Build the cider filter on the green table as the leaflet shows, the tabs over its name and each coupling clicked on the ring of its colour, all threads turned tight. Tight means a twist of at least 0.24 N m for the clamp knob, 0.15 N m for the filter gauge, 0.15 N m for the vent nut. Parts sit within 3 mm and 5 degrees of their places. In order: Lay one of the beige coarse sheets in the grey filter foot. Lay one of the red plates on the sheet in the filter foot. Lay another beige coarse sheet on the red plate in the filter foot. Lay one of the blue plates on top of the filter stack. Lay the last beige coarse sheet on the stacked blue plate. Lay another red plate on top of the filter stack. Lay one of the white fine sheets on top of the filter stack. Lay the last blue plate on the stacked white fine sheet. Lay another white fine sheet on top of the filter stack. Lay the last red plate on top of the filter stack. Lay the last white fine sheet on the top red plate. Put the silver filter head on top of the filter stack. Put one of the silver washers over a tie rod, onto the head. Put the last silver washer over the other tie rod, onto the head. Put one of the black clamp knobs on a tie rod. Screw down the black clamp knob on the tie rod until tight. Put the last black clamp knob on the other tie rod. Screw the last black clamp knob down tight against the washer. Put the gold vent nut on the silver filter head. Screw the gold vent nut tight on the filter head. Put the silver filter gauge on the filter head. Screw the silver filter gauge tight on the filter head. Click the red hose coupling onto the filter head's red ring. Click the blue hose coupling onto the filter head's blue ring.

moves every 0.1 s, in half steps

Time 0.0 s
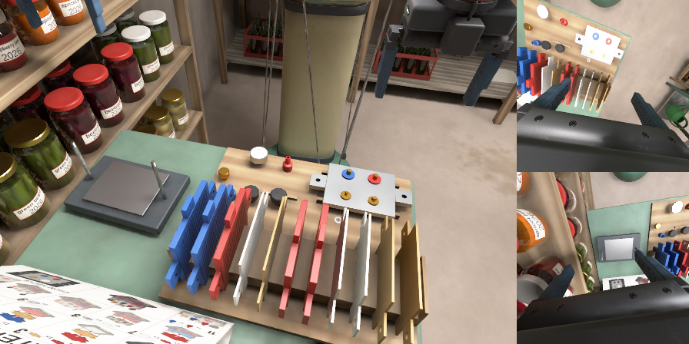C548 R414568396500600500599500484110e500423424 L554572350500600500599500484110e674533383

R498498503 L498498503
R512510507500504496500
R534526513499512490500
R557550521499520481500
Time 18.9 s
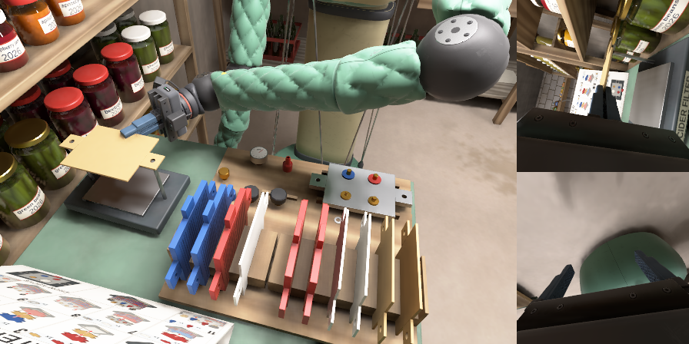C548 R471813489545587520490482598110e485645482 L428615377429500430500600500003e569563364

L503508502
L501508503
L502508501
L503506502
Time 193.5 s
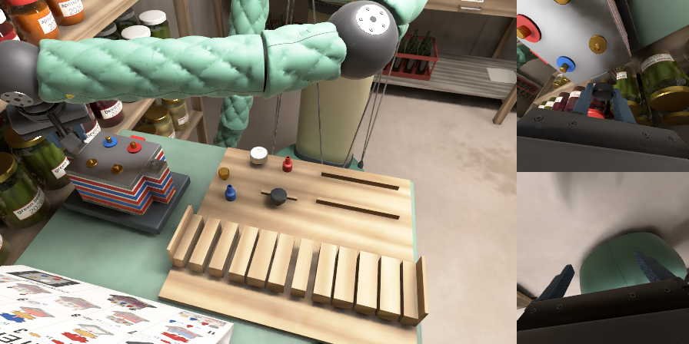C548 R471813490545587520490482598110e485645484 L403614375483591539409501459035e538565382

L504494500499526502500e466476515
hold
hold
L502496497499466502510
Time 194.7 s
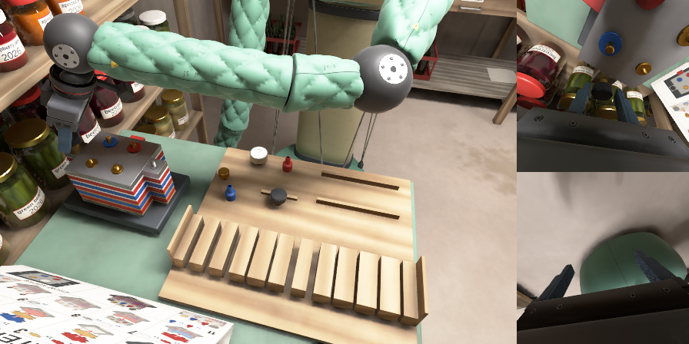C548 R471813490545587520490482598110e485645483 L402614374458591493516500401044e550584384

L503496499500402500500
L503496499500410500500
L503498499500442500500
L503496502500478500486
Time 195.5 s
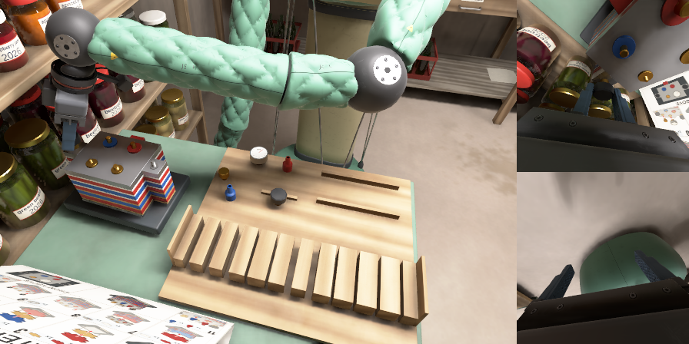C548 R471813490545587521490482598110e485645483 L402614374459591491521500402034e549586386

L504496505500600500500
L504496505500600500500e492434466
L504496505500600500500e482408462
L505496503499598502500e466410476
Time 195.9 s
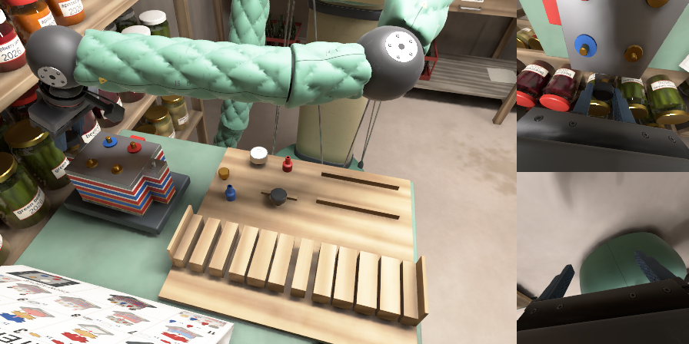C548 R471813490545587521490482598110e485645484 L402614375463591520453501412034e549573378

L505496503499596502500
L506496501497594501500
L506496501499590502500
L506496501499566502500
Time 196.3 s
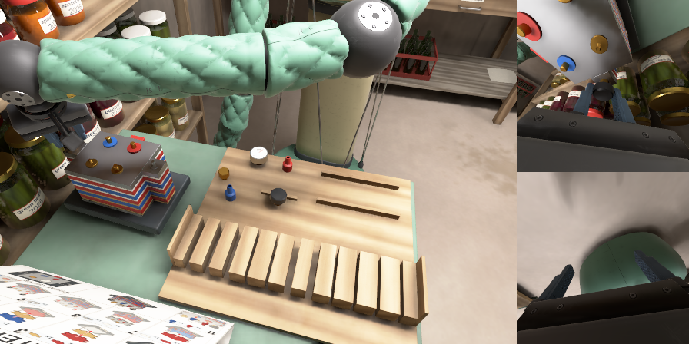C548 R471813490545587520490482598110e485645483 L403614375482591539410501457034e538564381

L504496500499530502510
L503496499499484502509e498498499
L502496497499442502500
L502496497499416502500
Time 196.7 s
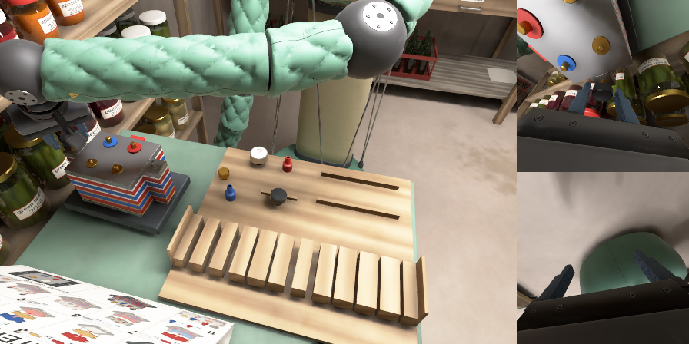C548 R471813489545587521490482598110e485645483 L403614375475591534420500440043e540563379

L500496500500404500500e550548489
L498496503500404500500e530580520
L497496501500404500500e519588536
L500498500500402500500
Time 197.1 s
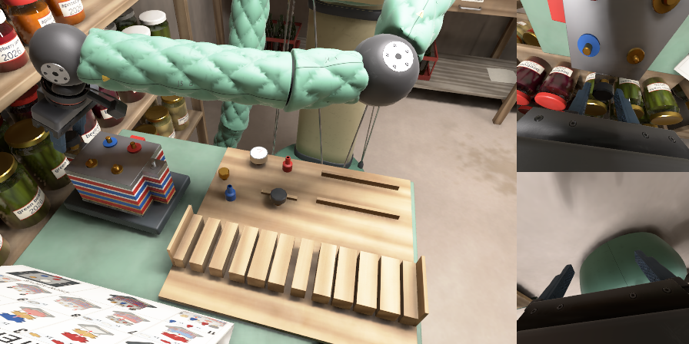C548 R471813490545587520490482598110e485645483 L402614375460591510475500403043e549577380

L502496497500400500500
L502498497499398502500
L504498498499400502500
L503496499500404500500
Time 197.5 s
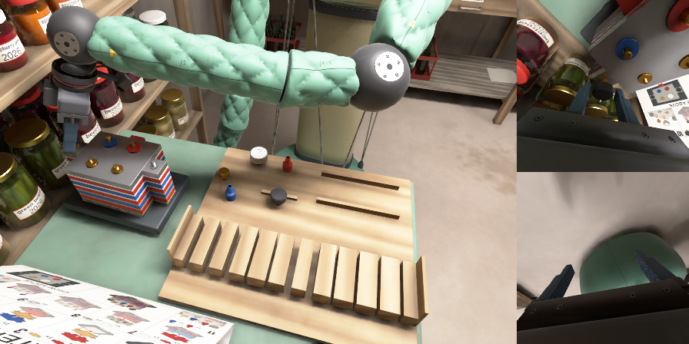C548 R471813490545587521490482598110e485645483 L402614374462591481544500410043e549584384

L505496499500430500500
L503496499500466500487
L504498500500514500500
L503498502500556500500
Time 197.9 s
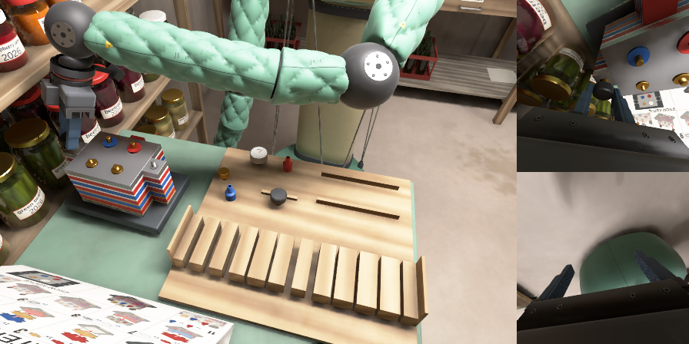C548 R471813490545587520490482598110e485645483 L402614374465591477555500417034e546585387

L502498504500584500500e525470464
L504498505500596500500
L504498505500600500500
L504498505500598500500
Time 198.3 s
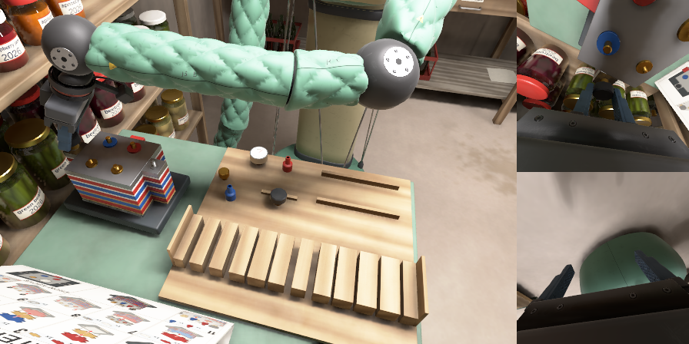C548 R471813490545587521490482598110e485645484 L402614374458591504492501400034e550580381

L504498505500598500500e476462493
L506498506500600500500e466434487
L507498504499600502500e452422491
L506496501497596501500e436436512
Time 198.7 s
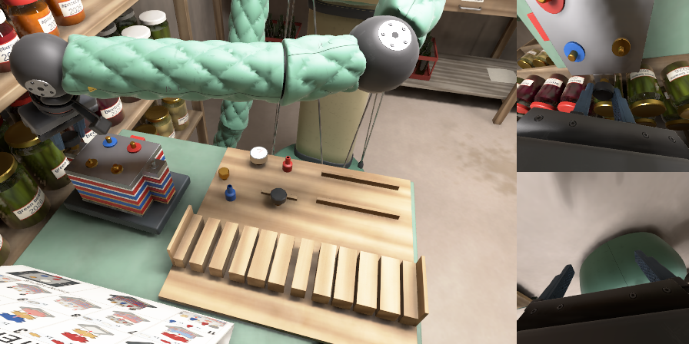C548 R471813490545587521490482598110e484645484 L403614375470590530431501428034e546569378

L506496501497596501500
L506496501499576502500
L504496500499544502500
L503496499499498502510
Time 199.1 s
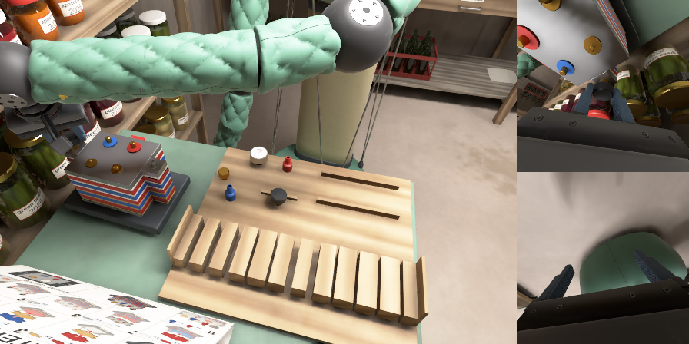C548 R471813490545587520490482598110e485645483 L403614376485591539407501463034e535562382

L502496497499454502500e526514487
L502496497499422502500
L503498499499408502500e552540481
L499496502500404500500e537574512
